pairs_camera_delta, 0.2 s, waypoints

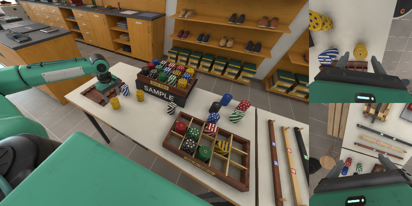R 662 -36 438, -1 67 74, -4 74 -67, 110. L -246 -36 664, 1 67 74, -63 58 -52, 70. Base. Camera 563, 0 -67 -74

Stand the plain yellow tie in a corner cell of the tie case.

R: position x=+1 y=+0 z=+0 rotation rx=-0.3 ry=-0.2 rz=-0.8 | L: position x=+0 y=+13 z=+14 | base forward=+0 left=+0 turn_left=+0.0
